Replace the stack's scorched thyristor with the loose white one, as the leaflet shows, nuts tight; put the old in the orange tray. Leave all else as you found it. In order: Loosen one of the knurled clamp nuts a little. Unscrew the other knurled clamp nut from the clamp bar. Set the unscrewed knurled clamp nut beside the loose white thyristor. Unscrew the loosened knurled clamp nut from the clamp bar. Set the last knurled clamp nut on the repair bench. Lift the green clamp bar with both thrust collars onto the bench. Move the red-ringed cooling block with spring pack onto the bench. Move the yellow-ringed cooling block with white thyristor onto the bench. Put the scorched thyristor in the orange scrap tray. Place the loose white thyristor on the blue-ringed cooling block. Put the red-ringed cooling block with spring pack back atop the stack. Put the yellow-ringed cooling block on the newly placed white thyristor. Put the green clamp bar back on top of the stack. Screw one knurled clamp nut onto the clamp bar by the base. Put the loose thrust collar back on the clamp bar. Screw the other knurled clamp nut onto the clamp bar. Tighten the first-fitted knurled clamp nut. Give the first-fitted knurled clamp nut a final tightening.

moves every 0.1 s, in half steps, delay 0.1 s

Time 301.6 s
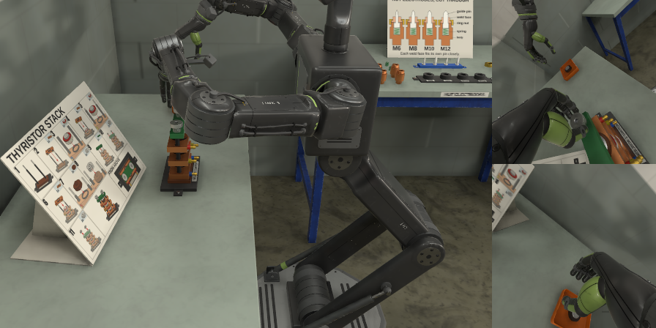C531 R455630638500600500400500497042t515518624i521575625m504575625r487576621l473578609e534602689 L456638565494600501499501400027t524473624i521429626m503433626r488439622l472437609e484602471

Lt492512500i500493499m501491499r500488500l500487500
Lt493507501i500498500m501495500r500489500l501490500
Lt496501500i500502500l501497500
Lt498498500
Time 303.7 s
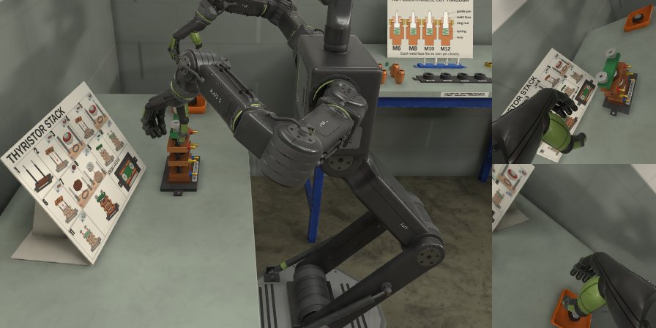C531 R455630638500600500400500497042t515518624i521575625m504575625r487576621l473578609e534602689 L459630502498600500585502448045t515483624i521423625m504423625r488423622l472421609e527603430

L508498390500448497500
L505498390501448499500
L505498395500450500500
L505498415499460499500
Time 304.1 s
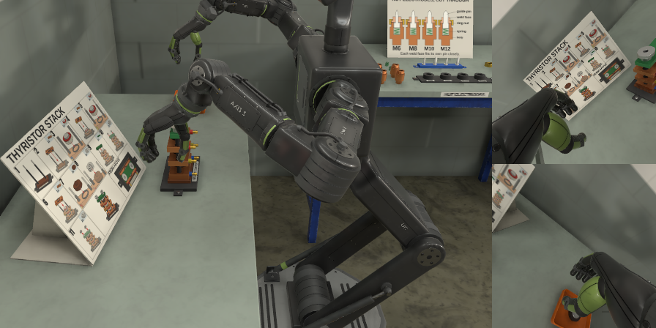C531 R455630638500600500400500497042t515518624i521575625m504575625r487576621l473578609e534602689 L460630478499600500599501485045t515483624i521423625m504423625r488423622l472421609e540606426

L504498441499472499500
L502500470499484499500
L500500492
L500498500
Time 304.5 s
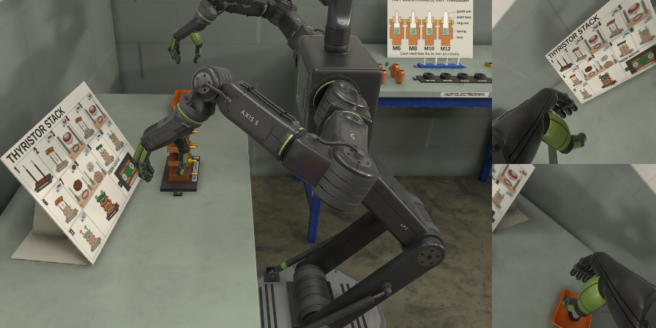C531 R455630637500600500400500497042t515518624i521575625m504575625r487576621l473578609e534602689 L460630467500600500600500503045t515483624i521423625m504423625r488423622l472421609e543607425

hold
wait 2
L500498503
hold
L500498503
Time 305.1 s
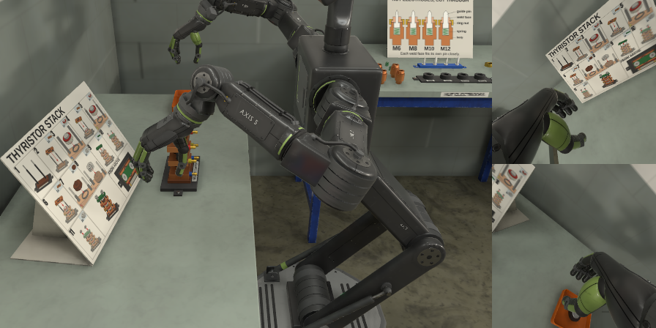C531 R455630638500600500400500497042t515518624i521575625m504575625r487576621l473578609e534602689 L460630468500600500600500503045t515483624i521423625m504423625r488423622l472421609e542607425

hold
hold
hold
hold
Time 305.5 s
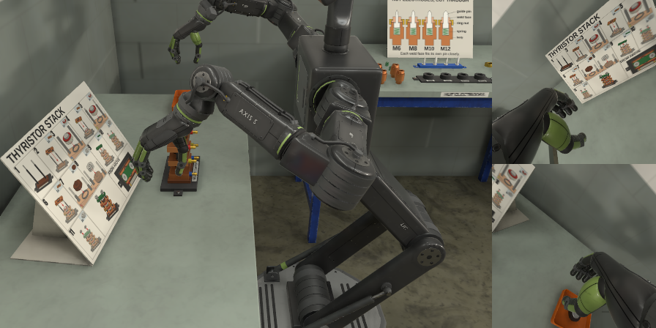C531 R455630638500600500400500497042t515518624i521575625m504575625r487576621l473578609e534602689 L460630468500600500600500503045t515483624i521423625m504423625r488423622l472421609e542607425

hold
hold
hold
hold
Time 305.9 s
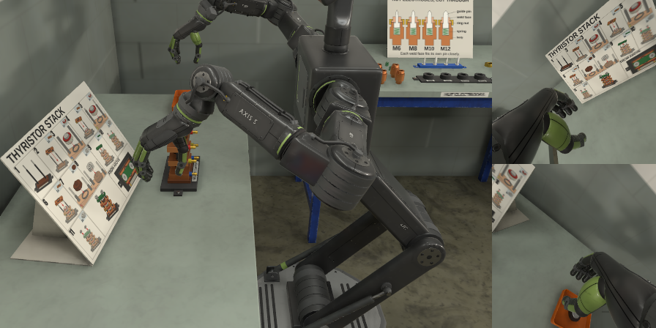C531 R455630638500600500400500497042t515518624i521575625m504575625r487576621l473578609e534602689 L460630468500600500600500503045t515483624i521423625m504423625r488423622l472421609e542607425

done
